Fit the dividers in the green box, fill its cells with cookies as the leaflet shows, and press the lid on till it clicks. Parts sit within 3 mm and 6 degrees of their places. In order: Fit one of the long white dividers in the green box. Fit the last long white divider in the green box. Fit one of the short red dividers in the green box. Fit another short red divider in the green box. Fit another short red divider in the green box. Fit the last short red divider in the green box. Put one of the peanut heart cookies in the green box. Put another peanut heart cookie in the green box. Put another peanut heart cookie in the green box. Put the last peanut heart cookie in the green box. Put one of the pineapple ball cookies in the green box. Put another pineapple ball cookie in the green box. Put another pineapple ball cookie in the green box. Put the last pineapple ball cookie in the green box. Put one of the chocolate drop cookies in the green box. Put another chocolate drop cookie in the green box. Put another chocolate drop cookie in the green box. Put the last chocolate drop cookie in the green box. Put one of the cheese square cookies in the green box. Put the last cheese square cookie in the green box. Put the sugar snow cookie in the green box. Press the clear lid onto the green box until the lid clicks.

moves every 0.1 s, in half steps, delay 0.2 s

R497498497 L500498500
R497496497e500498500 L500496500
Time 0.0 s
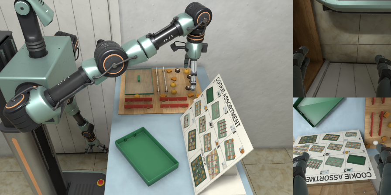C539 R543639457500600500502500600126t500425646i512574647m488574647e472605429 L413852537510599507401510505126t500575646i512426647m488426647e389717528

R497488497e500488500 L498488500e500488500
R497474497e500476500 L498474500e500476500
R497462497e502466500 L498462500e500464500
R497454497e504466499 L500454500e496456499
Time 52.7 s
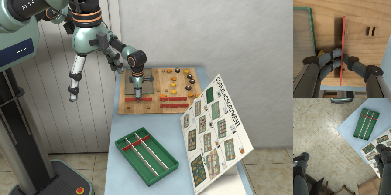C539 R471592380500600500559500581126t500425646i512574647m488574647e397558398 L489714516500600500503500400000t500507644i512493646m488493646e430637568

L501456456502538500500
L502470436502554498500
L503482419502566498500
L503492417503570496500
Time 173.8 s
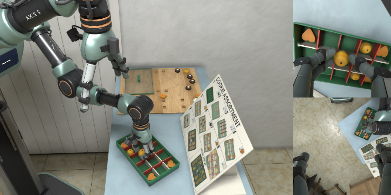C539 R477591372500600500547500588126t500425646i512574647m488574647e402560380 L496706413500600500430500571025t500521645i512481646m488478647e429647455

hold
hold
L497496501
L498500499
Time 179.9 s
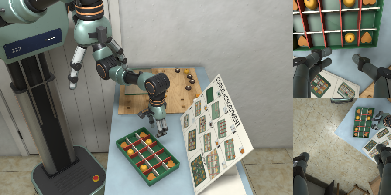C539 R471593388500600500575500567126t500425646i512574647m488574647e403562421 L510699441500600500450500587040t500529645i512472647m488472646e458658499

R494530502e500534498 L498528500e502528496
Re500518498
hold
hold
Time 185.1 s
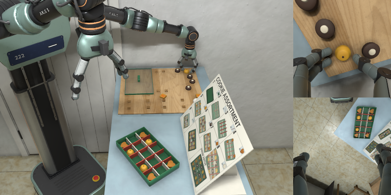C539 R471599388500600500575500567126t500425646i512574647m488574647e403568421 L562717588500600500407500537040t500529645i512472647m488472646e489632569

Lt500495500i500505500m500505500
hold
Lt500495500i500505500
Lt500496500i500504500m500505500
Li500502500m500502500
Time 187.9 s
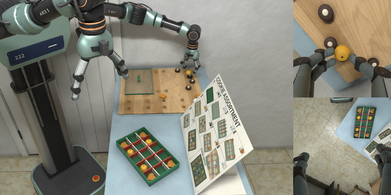C539 R471600388500600500575500567126t500425646i512574647m488574647e403568421 L560705561500600501419499558025t500521645i512478647m488481646e485626579

L467496393498530500500
L465498392498528500500
L465498394498528500500
L465496394498530500500
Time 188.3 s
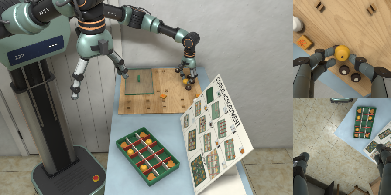C539 R471599388500600500575500567126t500425646i512574647m488574647e403568421 L553705536500600500435500576025t500521645i512478647m488481646e484635575

L465496396500528500500
L465498394500520500500
L465498394500512500500
L465498392
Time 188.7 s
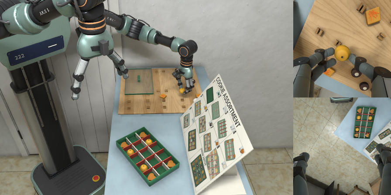C539 R471599388500600500575500567126t500425646i512574647m488574647e403568421 L547705517500600500449500586025t500521645i512478647m488481646e482647562

L465496394
L465496394
L467498393
L465498394
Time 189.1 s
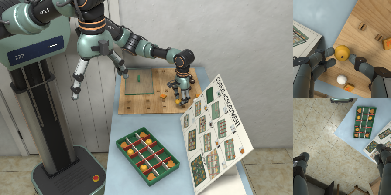C539 R471599388500600500575500567126t500425646i512574647m488574647e403568421 L539705492500600500452500588025t500521645i512478647m488481646e479658543

L465498394500502498500
L465496394
L465498392
L467496393
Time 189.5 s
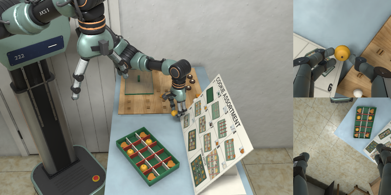C539 R471599388500600500575500567126t500425646i512574647m488574647e403568421 L532705470500600500453500588025t500521645i512478647m488481646e474662522

L467496393
L465496394
L465498394
L465500396
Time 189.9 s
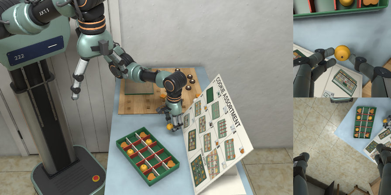C539 R471599388500600500575500567126t500425646i512574647m488574647e403568421 L526705447500600500453500588025t500521645i512478647m488481646e469659502

L467504401
L472508421
L481512447
L489508475
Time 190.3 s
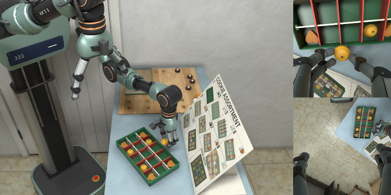C539 R471599388500600500575500567126t500425646i512574647m488574647e403568421 L520706429500600500453500588025t500521645i512478647m488481646e466651487

hold
hold
hold
hold
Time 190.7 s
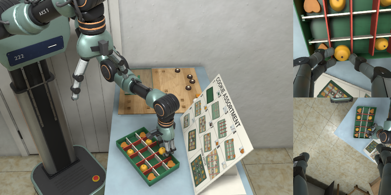C539 R471599388500600500575500567126t500425646i512574647m488574647e403568421 L518708424500600500453500588025t500521645i512478647m488481646e466649484

hold
L500498502
L502500504
hold
hold
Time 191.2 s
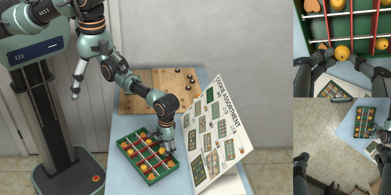C539 R471599388500600500575500567126t500425646i512574647m488574647e403568421 L519708424500600500453500588025t500521645i512478647m488481646e466649485

hold
L496506502
L496514502
L496516502
L498510500i500504499
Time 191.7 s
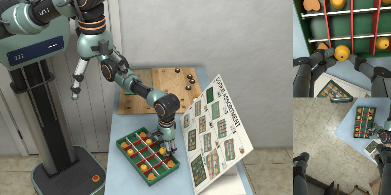C539 R471599388500600500575500567126t500425646i512574647m488574647e403568421 L519710424500600500453500588025t500521645i512478647m488481646e466649485

Lt500499500i500501500
Lt500501500i500499500m500499500
Lt500502500i500498500m500497500
Lt500504500i500497500m500496500
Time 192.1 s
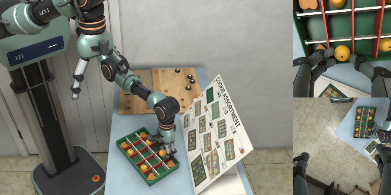C539 R471599388500600500575500567126t500425646i512574647m488574647e403568421 L519712424500600500453500588025t500522645i512478647m488481646e466648485

Lt500505500i500496500m500495500
Lt500508500i500493500m500491501
Lt500507500m500492501
hold
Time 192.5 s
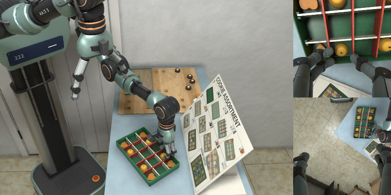C539 R471599388500600500575500567126t500425646i512574647m488574647e403568421 L519712424500600500453500588036t500528645i512473647m488475646e466648485

Lm500497500
Lm500498500
hold
hold
L502484500496496498500
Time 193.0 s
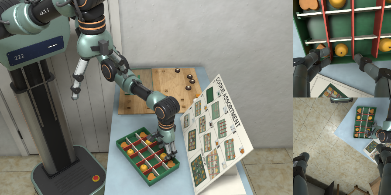C539 R471599388500600500575500567126t500425646i512574647m488574647e403568421 L519712424500600500453500588046t500532645i512469647m488469647e466648485

L506474496492492494500
L513476489483488489500
L519488483477484485500
L523496481473480483500
L521498479473480481500
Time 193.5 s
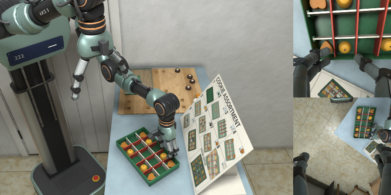C539 R471599388500600500575500567126t500425646i512574647m488574647e403568421 L521708422506600492447510584046t500532645i512469647m488469647e465652487

L517500483479484483500
L511500487485490487500
L506498494492494492500
hold
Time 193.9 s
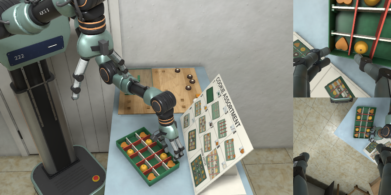C539 R471599388500600500575500567126t500425646i512574647m488574647e403568421 L526708418519596477440529574046t500532645i512469647m488469647e462657491

hold
hold
L498500500
L498504500
L498508500
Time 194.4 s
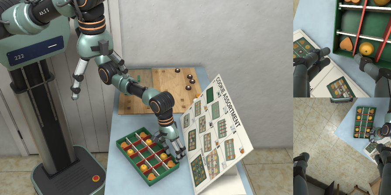C539 R471599388500600500575500567126t500425646i512574647m488574647e403568421 L527708417521595475439533572046t500532645i512469647m488469647e461657491

L496510502
L496510502
L496508502
L498506500
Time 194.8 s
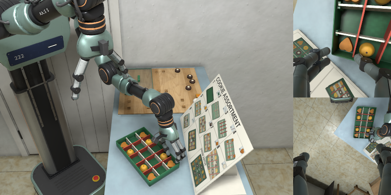C539 R471599388500600500575500567126t500425646i512574647m488574647e403568421 L527711417521595475439533572046t500532645i512469647m488469647e461657491

hold
L498500502
L498500502
hold
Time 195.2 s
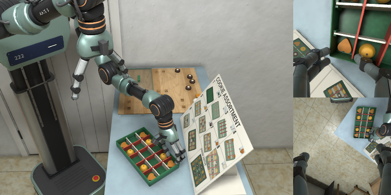C539 R471599388500600500575500567126t500425646i512574647m488574647e403568421 L527712417521595475439532572046t500532645i512469647m488469647e461657491

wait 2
L496496500
hold
L494498498
L496496500
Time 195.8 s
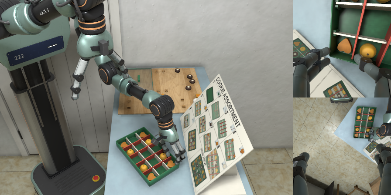C539 R471599388500600500575500567126t500425646i512574647m488574647e403568421 L527712417521595475439532572046t500532645i512469647m488469647e461657491

L496492500
L498486502
L498480502
L498476502
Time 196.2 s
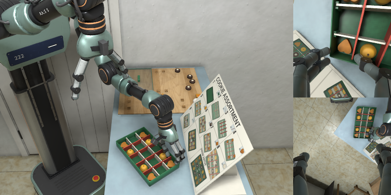C539 R471599388500600500575500567126t500425646i512574647m488574647e403568421 L527711417521595475439533572046t500532645i512469647m488469647e461657491

L498482502
hold
hold
hold
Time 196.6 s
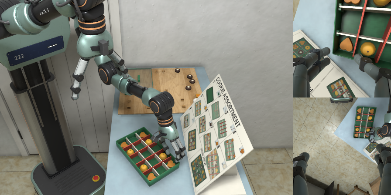C539 R471599388500600500575500567126t500425646i512574647m488574647e403568421 L527708417521595475439533572046t500532645i512469647m488469647e461657491

L495488520500500502500t500498500i500502500m500502500
L494480546502498502500t500495499i500504499m500504499
L494482578502498502500t500498500i500502500m500502500
L491490601504498504500t500496499i500504499m500504499
L492494615506496506500t500501500i500499500m500500501
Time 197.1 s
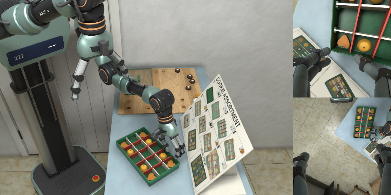C539 R471599388500600500575500567126t500425646i512574647m488574647e403568421 L526706423521595476438531572041t500529645i512471646m488471646e460662498

L496496618506496506500i500499500
L502498616504496506500t500502501
L506500616506496506500
L512498616506496506500m500500499
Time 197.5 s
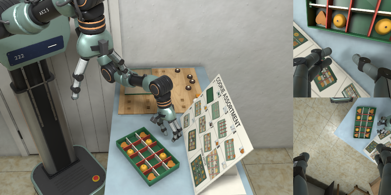C539 R471599389500600500575500567126t500425646i512574647m488574647e403568421 L526705446518596480436527572041t500529645i512472646m488471647e462668517

L518498615506496506500
L524498613
L529498613504496504500
L531496609504496506500
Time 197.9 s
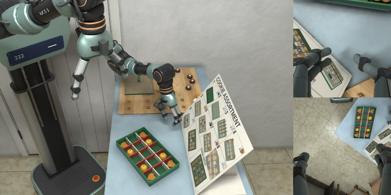C539 R471599388500600500575500567126t500425646i512574647m488574647e403568421 L529706470515598484433522571042t500530646i512471646m488472646e469666540

L533496609506496506500
L535498608506498506500
L535498608504498506500
L535496608504496504500
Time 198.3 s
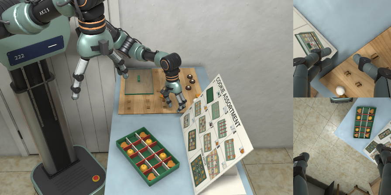C539 R471599389500600500575500567126t500425646i512574647m488574647e403568421 L537706495512599488430517570042t500530646i512471646m488471646e476655560

L535496608504496504500
L535496610504496506500
L535496610504496506500
L535498606506496504500
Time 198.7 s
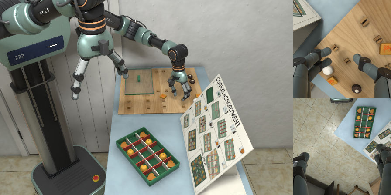C539 R471599389500600500575500567126t500425646i512574647m488574647e403568421 L544706515509599491428513569042t500530646i512471646m488471646e481638575

L535498606506496504500
L535496610504496504500
L535496610504498504500
L535496610504498506500
